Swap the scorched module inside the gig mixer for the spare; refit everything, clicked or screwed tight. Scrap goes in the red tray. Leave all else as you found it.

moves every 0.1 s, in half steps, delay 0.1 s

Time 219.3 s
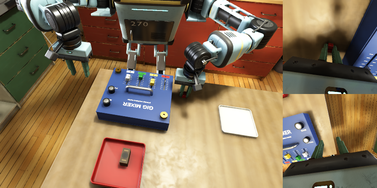C549 R445615374500600500402500519042e396569432 L550648375499600501402499521015e620591409

L496442501
L490418501498500500500e493456497
L475410506
L457414510
L438438515500500498500
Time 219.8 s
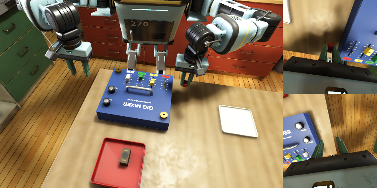C549 R445615374500600500402500519042e396569432 L547629376499600500402499520015e618583408

L422470518
L424498517498500498500
L441512513e451496483
L465514509
L486508504
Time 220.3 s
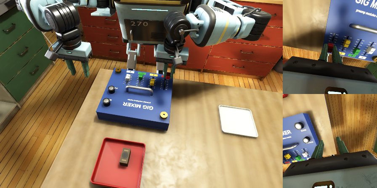C549 R445615374500600500402500519042e396569432 L529624380500600499402500520015e604579402

hold
hold
hold
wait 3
L500518500
L500534500
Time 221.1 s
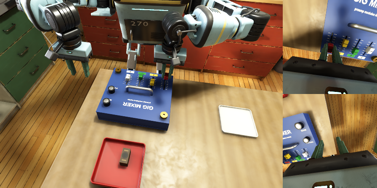C549 R445615374500600500402500519042e396569432 L528625380500600499402500520015e602579402

L500540500
L500538500
L500536500
L500532500
L502534500
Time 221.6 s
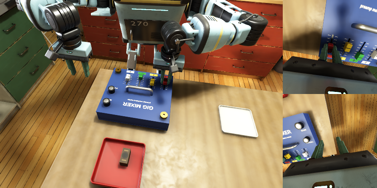C549 R445615374500600500402500519042e396569432 L528633380500600498402500520015e603583402

hold
hold
hold
L502522500
L502512500
L502504500
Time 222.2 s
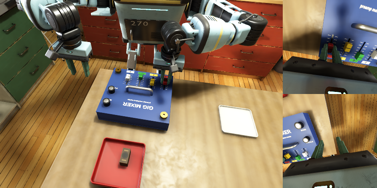C549 R445615375500600500402500519042e396569432 L528633380500600498402500520015e603584402

L500498500e498488500
L500496500e498488500
L500494500
hold
hold
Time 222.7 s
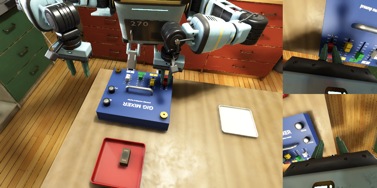C549 R445615374500600500402500519042e396569432 L528633380500600499402500520015e603582402

L500500500
hold
hold
hold
L500500500500500500527
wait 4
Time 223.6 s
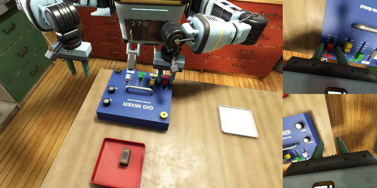C549 R445615374500600500402500519042e396569432 L528633380500600499402500520042e603583402

hold
L500492500
L500472502
L502450502
L507432505500500498500
L516424514
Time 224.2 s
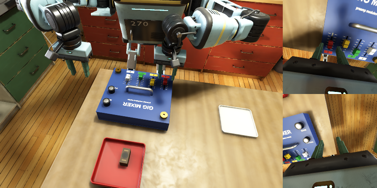C549 R445615374500600500402500519042e396569432 L529623381500600499402500520042e603578402

L533428529e529462516
L551444543e550466525
L563466555
L568482561
L570496560
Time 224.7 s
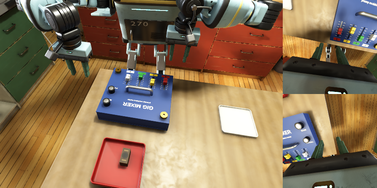C549 R445615374500600500402500519042e396569432 L540610391500600498402500520042e612571407

L563502553
L547504542
L530504526
L512502512
L503502504
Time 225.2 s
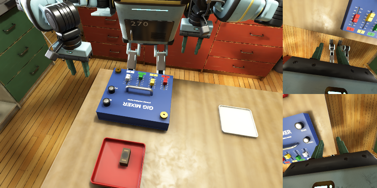C549 R445615374500600500402500519042e396569432 L553610402500600499402500520042e627573415

hold
hold
hold
hold
hold
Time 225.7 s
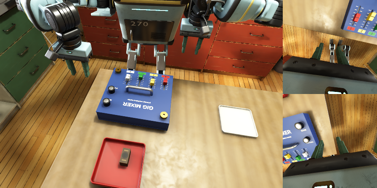C549 R445615374500600500402500519042e396569432 L553610402500600499402500520042e627573415

hold
hold
hold
hold
hold
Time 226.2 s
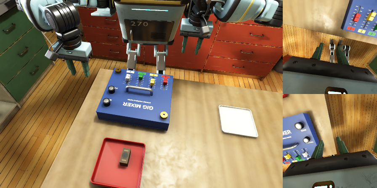C549 R445615374500600500402500519042e396569432 L553610402500600499402500520042e627573415

done
